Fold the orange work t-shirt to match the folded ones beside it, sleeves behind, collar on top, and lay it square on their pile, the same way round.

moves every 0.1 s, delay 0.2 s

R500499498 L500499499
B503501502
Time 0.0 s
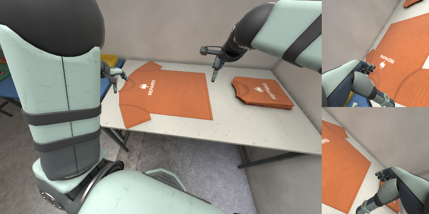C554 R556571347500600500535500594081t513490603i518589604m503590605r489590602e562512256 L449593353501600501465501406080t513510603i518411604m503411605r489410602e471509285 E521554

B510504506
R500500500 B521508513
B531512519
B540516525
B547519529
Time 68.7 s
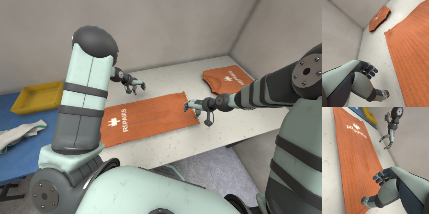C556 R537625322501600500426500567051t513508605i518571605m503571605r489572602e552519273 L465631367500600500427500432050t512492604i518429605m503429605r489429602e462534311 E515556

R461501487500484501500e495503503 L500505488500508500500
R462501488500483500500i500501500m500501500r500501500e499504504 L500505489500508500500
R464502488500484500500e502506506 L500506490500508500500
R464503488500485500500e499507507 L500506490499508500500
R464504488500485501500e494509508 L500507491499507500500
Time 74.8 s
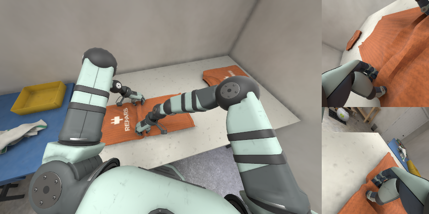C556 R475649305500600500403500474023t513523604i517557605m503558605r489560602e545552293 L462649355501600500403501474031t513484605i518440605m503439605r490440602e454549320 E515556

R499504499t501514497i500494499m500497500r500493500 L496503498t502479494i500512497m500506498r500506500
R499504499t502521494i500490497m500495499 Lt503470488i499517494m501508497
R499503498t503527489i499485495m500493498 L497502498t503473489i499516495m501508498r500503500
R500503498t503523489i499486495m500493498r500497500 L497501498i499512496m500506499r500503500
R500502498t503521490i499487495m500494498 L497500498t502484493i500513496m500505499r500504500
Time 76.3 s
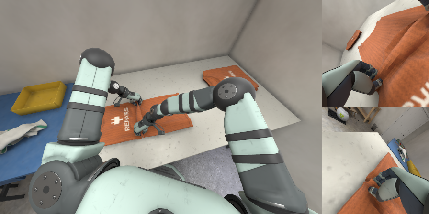C556 R472649304500600500403500474004t513535602i516551604m503551604r489550602e544553293 L459649354500600500403500474002t515465601i519450605m504449604r489451603e452550320 E515556

Ri501484493 Li498518492m501508497
Lt503477488i501519492m501508497r501503499
hold
hold
Rt502525487i497484494 Lr500503499
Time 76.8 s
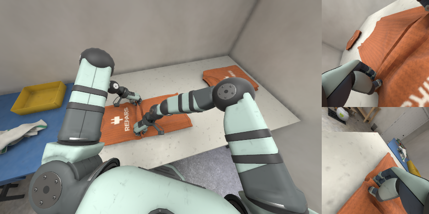C556 R472649304500600500403500474004t514534602i519550604m503551604r490549603e544553294 L459649354500600500403500474002t513465602i514451605m504451604r489453603e451550320 E515556

hold
Lm500508497
R501503498i498483493m501492497r500497499
Lt502476487m500508496
hold
Lm501508496
hold
R501501499 L499500498
R501496498500499500500 L499495498
R501490498 L499489498500500501500
R500484498500500501500 L500483498
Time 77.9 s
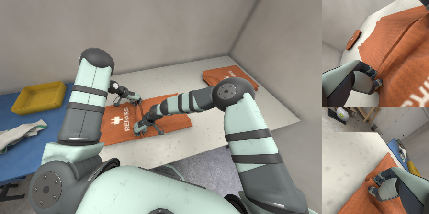C556 R472648304500600500403500474004t514534603i518550605m504550604r489548603e544553293 L458649354500600500403500474002t515465602i517451605m504451605r489454603e451549320 E515556

R500480498 L500479498500500501500
R500479498500500502500 L500478498500500502500
R500478498t503526487 L500477499
R500476499499500501500 L499476499499500502500
R500475499499500501500t503526486i499482492 L499475499
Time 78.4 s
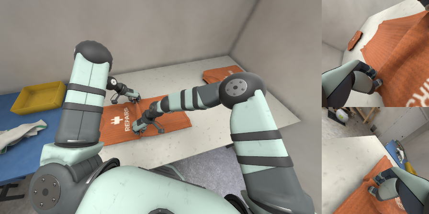C556 R472641303498600500404498474004t514534603i518550605m504550604r489548603e546548292 L458641354499600500403499474002t515465602i517450605m504451605r489454603e453543317 E515556

R500475498i499481492m500491497r500497499 L499474499500500501500
R500475497500500502500 L500474498500499501500
R500474498m500491496 L500473498500500502500e497481488
R500474498499500502500t501528485i492483493m500491496r500496499 L500474499499500502500
R500475499i492484493 L499474499
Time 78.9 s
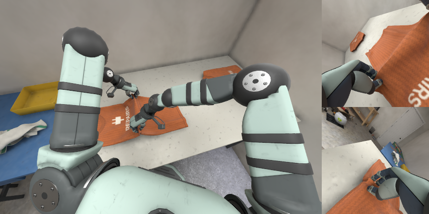C556 R471628303496600499404496474003t517534603i524549605m504550605r489548603e549540288 L457629354496600499404496474002t515465602i517450605m504451605r489454603e455534312 E515556

R499475499499500502500t501528485 L499475499500500501500
R500477499i498480491m501491496 L500476499500500502500
R500478498500500501500 L500478498
R501480498500500501500e507495497 L500479498
R500482498 L499482499500500501500
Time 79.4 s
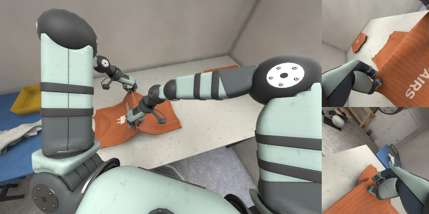C556 R471615303493600498404493474003t515534603i520550606m503550605r489547603e553534285 L457616354494600498404493474002t515465602i517450605m504451605r489454603e454525306 E515556

R500484499500500501500 L500484499
R500488499500500501500 L500488499500500501500
L500493498
hold
hold
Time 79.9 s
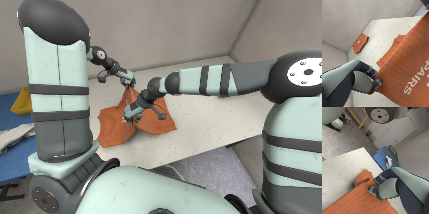C556 R470607303492600498404492474003t514535603i516551605m504549605r489546603e555531283 L456607354492600498404492474002t515465602i517451605m504451605r489454603e454521302 E515556

hold
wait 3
R501495499 L501495499
R501490499 L501490499500500501500
R500486499500500501500 L501486498e494493493
R500485498 L500485498500500501500e492492492
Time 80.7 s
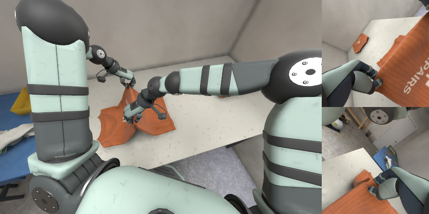C556 R470606302492600497404491474003t514535603i516551605m504549605r489546603e555531283 L456606354492600498404491474002t515465602i517451605m504451605r489454603e454521302 E515556

R501484498500500501500 L500484498e493493493
R501483498500500501500 L500483499499500501500
R501482499500500502500 L501481499499500502500
R500481499 L501480499
R500480498500500501500 L501479498500500502500
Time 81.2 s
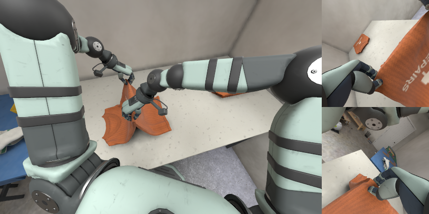C556 R470599303490599497404490474003t514535603i516551605m504549605r489546603e557528281 L456599354490599497404490474002t515465602i517451605m504451605r489454603e452517298 E515556

R500479498499500501500 L500479498
R500478499499500502500 L500478498500500501500
R501477499 L500478498500499501500
R501477499500500502500 L500477498500499502500
R501477498 L501477498500500502500
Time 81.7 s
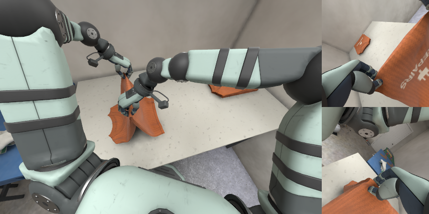C556 R470589303488599496404487474003t514535603i516551605m504549605r489546603e559525279 L456589354488599497404487474002t515465602i517451605m504451605r489454603e451513294 E515556

R501477498500500502500 L501476498
R500477498 L500477499499500502500
R500477499500500501500 L499478499
R500478499499500502500 L500478499e485497494
R501478498 L501477498500500501500e485497493
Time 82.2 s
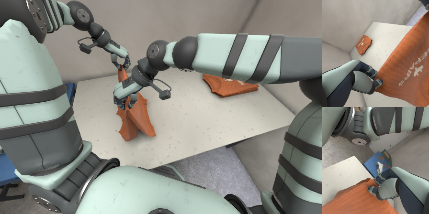C556 R470577302485599496405484474003t514535603i516551605m504549605r489546603e560522276 L455577354485599496405484474002t515465602i517451605m504451605r489454603e448511290 E515556

R501478498 L501478498500500502500r500503499
R501479498500500501500 L501479498500500502500
R501480499500500502500 L500480498
R500481499 L500481498500500501500
R500482499500500501500 L500483499
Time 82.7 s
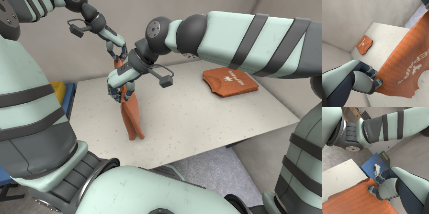C556 R469566302483598495405482474003t514535603i516551605m504549605r489546603e561520274 L455566354483598495405482474002t515465602i517451605m504451604r489455603e442509287 E515556

R500484498500500501500 L501484499499500501500
R501485498 L501485498499500502500
R501486498500501501500 L501486498
R501488498 L501488498
R501493498500500501500 L501493498
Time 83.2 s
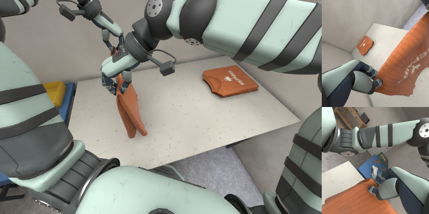C556 R469557302481598495405480474003t514535603i516551605m504549605r489546603e561519272 L455557354481598494405480475002t515465602i517451605m504451604r489455603e436510287 E515556

hold
R501499499 L501499499
hold
hold
hold
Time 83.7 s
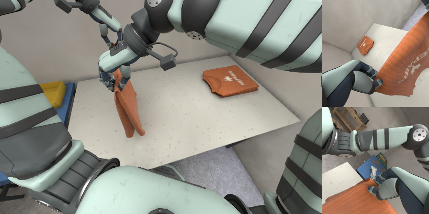C556 R469554302480598495406479474003t514535603i516551605m504549605r489546603e561519272 L455554354480598494405479475002t515465602i517451605m504451604r489455603e434511287 E515556

hold
L501499497
R501500497
hold
R501499498
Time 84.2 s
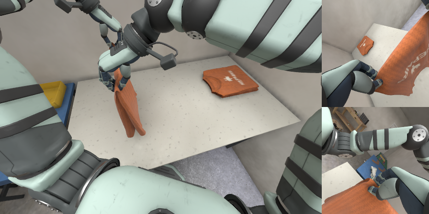C556 R469554302480598495406479474003t514535603i516551605m504549605r489546603e561519272 L455554354480598494405480475002t515465602i517451605m504451604r489455603e434511287 E515556

hold
hold
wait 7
B501498500
B505495500
B511489500
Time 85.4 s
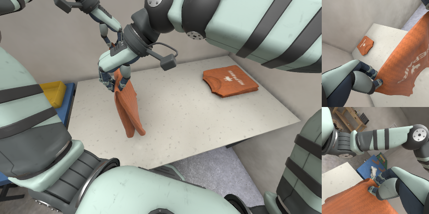C556 R469554302480598495406479474003t514535603i516551605m504549605r489546603e561519272 L455554354480598494405480475002t515465602i517451605m504451604r489455603e434510287 E515556

B518483500
B524477500
B529472500
B533467500
L500499497 B537463500
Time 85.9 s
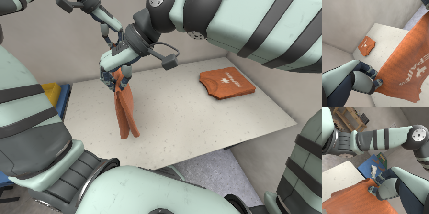C556 R470554303480598495406479474003t514535603i516551605m504549605r489546603e561519271 L456554354480598494405480475002t515465602i517451605m504451604r489455603e433511287 E515556

B542459500
B545456500
B548453500
B550450500
B552449500
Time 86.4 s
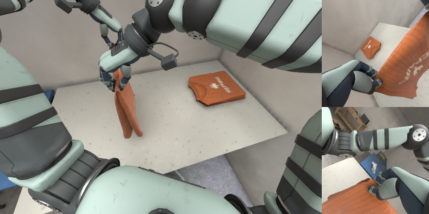C556 R470554302480598495406479474003t514535603i516551605m504549605r489546603e559519270 L455554354480598494405480475002t515465602i517451605m504451604r489455603e431510286 E515556

B553448500
B553448500
B553448500
B552449500
B550451500
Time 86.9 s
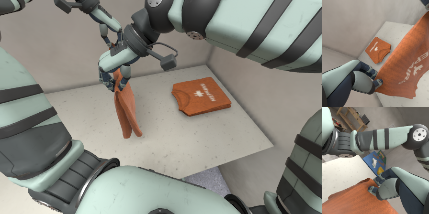C556 R469554302480598495406479474003t514535603i516551605m504549605r489546603e558519270 L455554353480598494405479475002t515465602i517451605m504451604r489455603e430510285 E515556

B548453499
B545456500
B541460500
B538463500
B534467500
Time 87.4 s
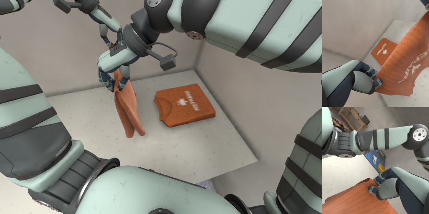C556 R469554302480598495406479474003t514535603i516551605m504549605r489546603e558519270 L455554353480598494405479475002t515465602i517451605m504451604r489455603e430510285 E515556

B528472500
B523477500
B517483500
B512489500
B505495500
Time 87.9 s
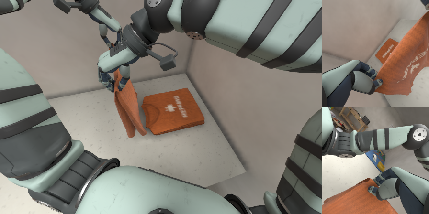C556 R469554302480598495406479474003t514535603i516551605m504549605r489546603e559518270 L455554353480598494406479475002t515465602i517451605m504451604r489455603e432510285 E515556

hold
hold
hold
hold
hold
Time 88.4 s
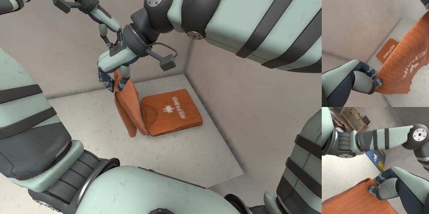C556 R469554302480598495406479474003t514535603i516551605m504549605r489546603e561519272 L455554353480598494405480475002t515465602i517451605m504451604r489455603e434510287 E515556

hold
hold
hold
hold
hold
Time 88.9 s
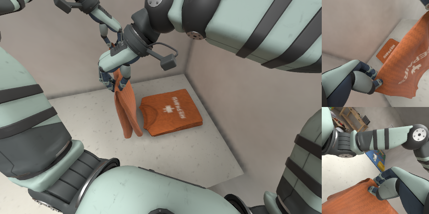C556 R469554302480598495406479474003t514535603i516551605m504549605r489546603e561519272 L455554353480598494405479475002t515465602i517451605m504451604r489455603e434510287 E515556

hold
hold
hold
hold
hold
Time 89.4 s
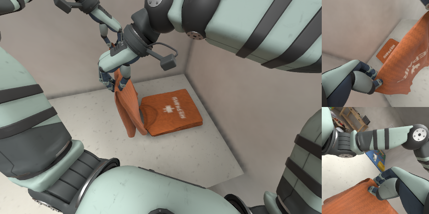C556 R469554302480598495406479474003t514535603i516551605m504549605r489546603e561519272 L455554353480598494405479475002t515465602i517451605m504451604r489455603e434510287 E515556

hold
hold
hold
hold
hold
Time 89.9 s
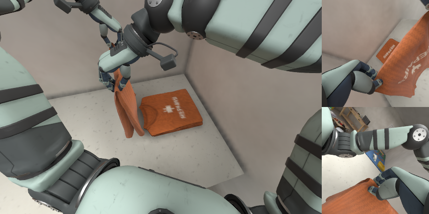C556 R469554302480598495406479474003t514535603i516551605m504549605r489546603e561519272 L455554353480598494405479475002t515465602i517451605m504451604r489455603e434510287 E515556

hold
hold
hold
hold
hold
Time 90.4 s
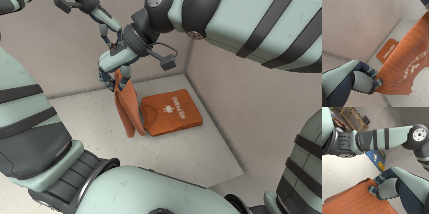C556 R469554302480598495406479474003t514535603i516551605m504549605r489546603e561519272 L455554353480598494405479475002t515465602i517451605m504451604r489455603e434510287 E515556

hold
hold
hold
hold
hold
hold
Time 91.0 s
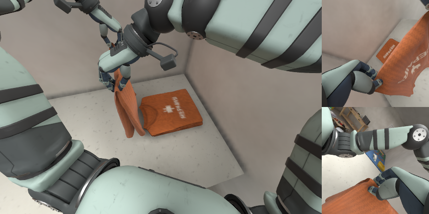C556 R469554302480598495406479474003t514535603i516551605m504549605r489546603e561519272 L455554353480598494405479475002t515465602i517451605m504451604r489455603e434510287 E515556

hold
R502504499500500499500 L502504499
R503508499 L503508499
R504511500501500498500 L505511500
R506512501501500497500 L507512501500500499500
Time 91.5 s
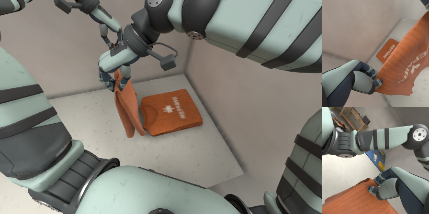C556 R469555302480598495405480474003t514535603i516551605m504549605r489546603e561519272 L455555354480598494405480475002t515465602i517451605m504451604r489455603e434510287 E515556

R509512501501500497500 L510511501
R512510501501500497500 L512510502501500499500
R516508502501500497500 L516508502
R518508503501500496500 L518507502
R519508503501500496500 L519507503500500499500
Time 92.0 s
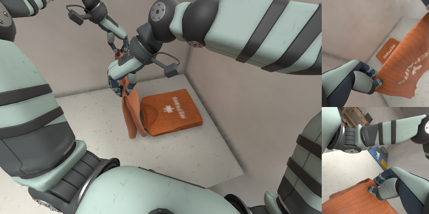C556 R473561303485599496405485474003t514535603i516551605m504549605r489546603e562518271 L459561355482598494405481475002t515465602i517451605m504451604r489455603e440510288 E515556

R519507504502500496500 L520507504
R520507504502500496500 L520507504501500499500
R520508504501500496500 L521508504501500499500
R521509503501500496500 L521509504501500499500
R520510504502500495500 L521510504
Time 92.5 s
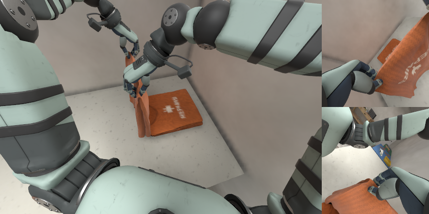C556 R482566306492600498404492474003t514535603i516551605m504549605r489546603e565517269 L468565357483598495405482475002t515465602i517451605m504451604r489455603e446511290 E515556

R519511504502500495500 L520511504501500499500
R518512503501500495500 L519512503
R519513503501500496500 L518513503500500499500
R518513503501500496500 L518513503500500499500
R517513503501500496500 L518513503501500498500
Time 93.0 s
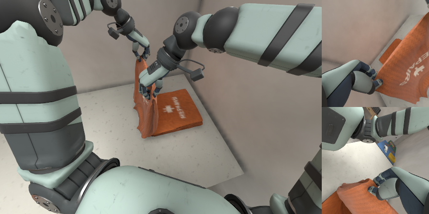C556 R492571309500600500404500474003t514534603i516550605m504549605r489546603e567516267 L479571360484599496405484474002t515465602i517451605m504451604r489455603e452513293 E515556

R516513503501500495500 L517513503
R515513503502500496500 L515513502
R514513502502500496500 L514512503
R514512502501500496500 L514512502500500499500
R513511502501500496500 L514510502
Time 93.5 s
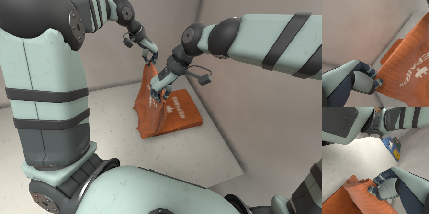C556 R501579311507600502404507474003t514534603i516550605m504549605r489546603e568515265 L487578362486599496404486474002t515465602i517451605m504451604r489455603e458515295 E515556

R512510502501500497500 L512510502501500499500
R511509501501500497500 L511509502
R510508501501501497500 L510508501
R508507501 L509507500500500499500
R505504500501500499500
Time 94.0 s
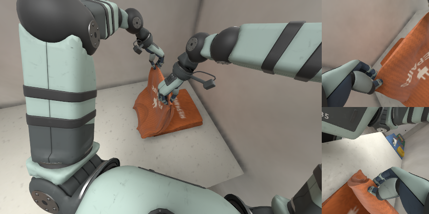C556 R508585313513599503404513474003t514534603i516550605m504549605r489546603e567514265 L494585364488599497404487474002t515465602i517451605m504451604r489455603e462518298 E515556

L501501499
hold
hold
Lm500508496
hold
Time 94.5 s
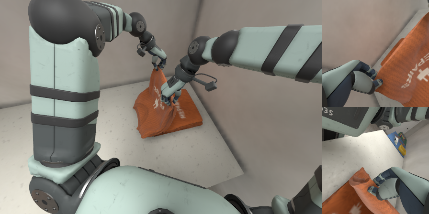C556 R510587313515599504405515474003t514534604i516550605m504549605r489546603e567514264 L496587365489599497404488474002t515465602i517451605m504451604r489455603e463519299 E515556

R499500499 L500499499
hold
L500499499i500519491
R500499499
hold
Li503519492
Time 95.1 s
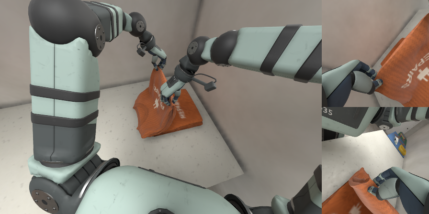C556 R510587313515599504405515474003t514534604i516550605m504549605r489546603e567514265 L496587365489599497404488474001t514465602i515451605m504451604r489455603e463519299 E515556

hold
hold
hold
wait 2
R504503500500500499500 L504503500
R509507501500500498500 L508507501
